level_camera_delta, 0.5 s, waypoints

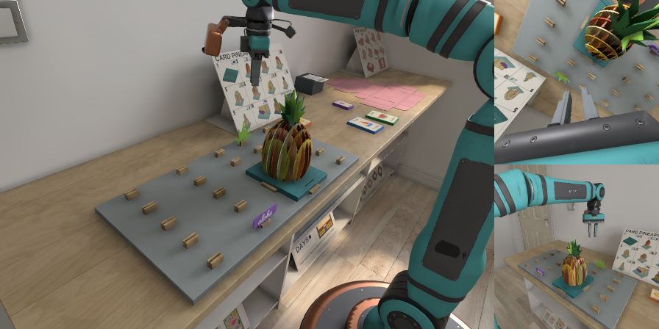R 38 257 854, 0 100 0, 12 0 -99, 20. Camera 520, 3 53 84, 100 -6 0

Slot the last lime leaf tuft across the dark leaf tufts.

R463620547500422500500
